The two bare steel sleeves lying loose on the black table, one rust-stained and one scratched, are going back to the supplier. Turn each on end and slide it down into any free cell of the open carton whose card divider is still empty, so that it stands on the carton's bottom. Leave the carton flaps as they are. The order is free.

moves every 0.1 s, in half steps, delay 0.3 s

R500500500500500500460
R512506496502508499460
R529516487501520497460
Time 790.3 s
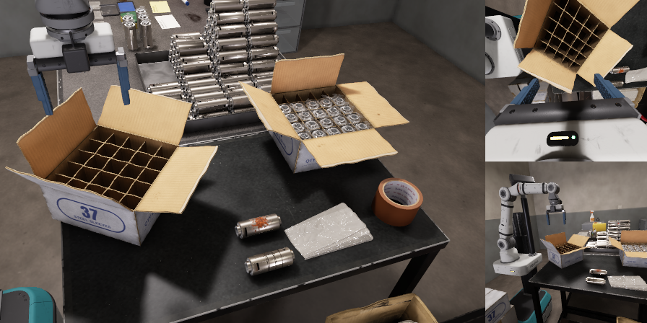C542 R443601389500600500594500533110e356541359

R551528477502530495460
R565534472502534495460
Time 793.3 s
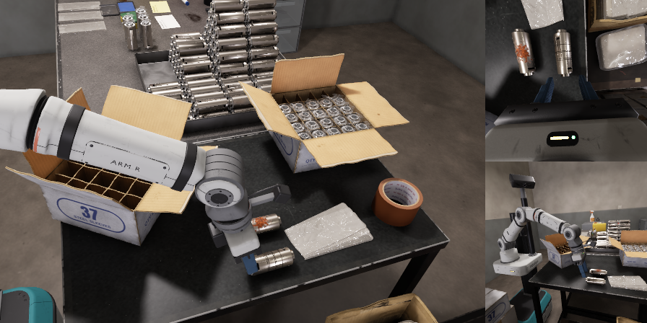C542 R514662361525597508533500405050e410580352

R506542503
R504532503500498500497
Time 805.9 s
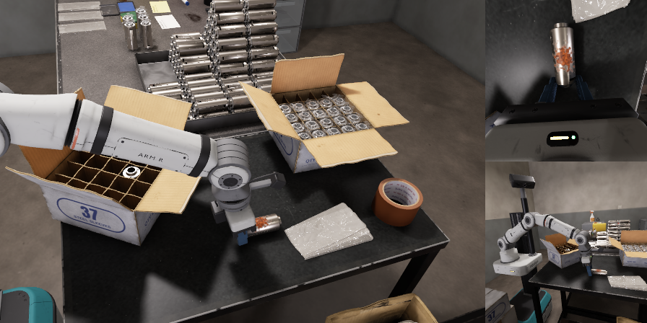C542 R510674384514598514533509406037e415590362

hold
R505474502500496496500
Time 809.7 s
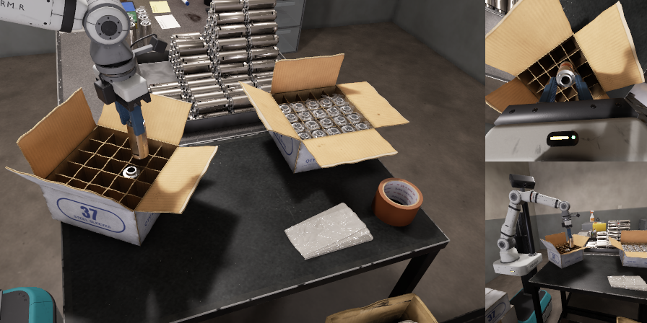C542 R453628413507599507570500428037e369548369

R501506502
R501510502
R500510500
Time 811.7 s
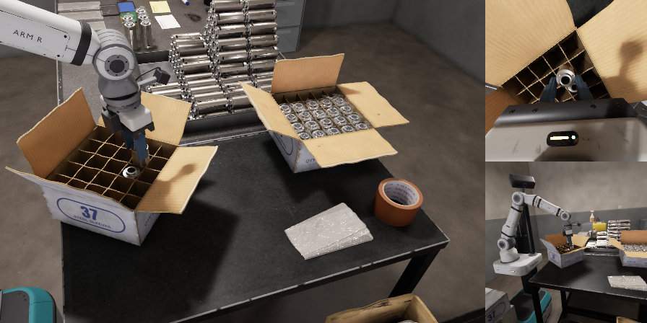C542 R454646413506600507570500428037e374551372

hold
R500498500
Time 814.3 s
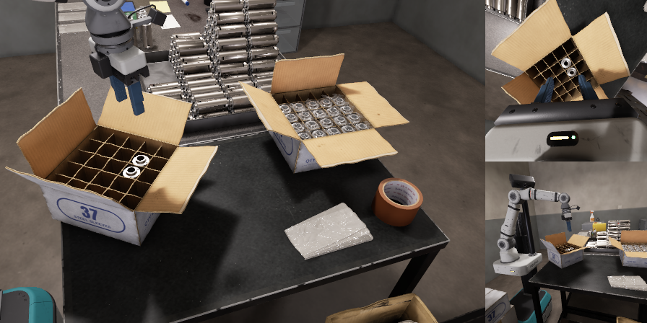C542 R454615413506600506570500428050e367547368

hold
hold
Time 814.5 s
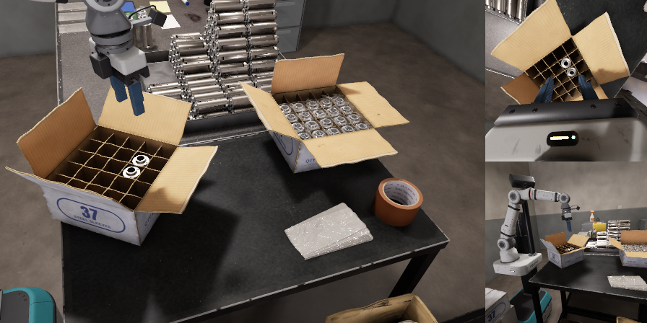C542 R454616413506600506570500428050e368547368

hold
hold
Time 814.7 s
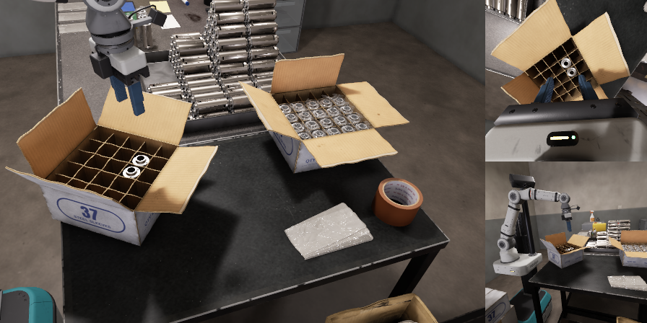C542 R454616413506600506570500428050e368547368

hold
hold
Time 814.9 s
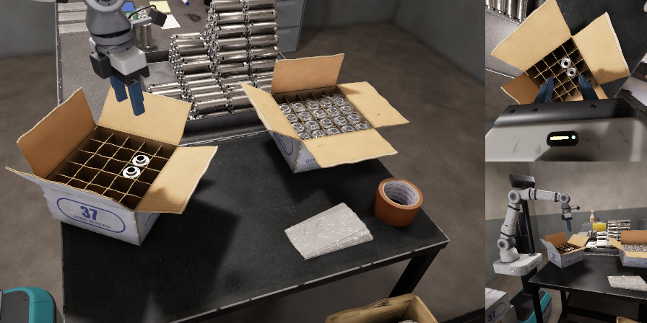C542 R454616413506600506570500428050e368547368

hold
hold
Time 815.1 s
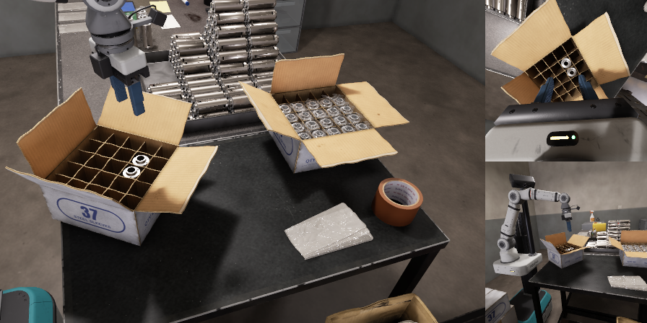C542 R454616413506600506570500428050e368547368

done
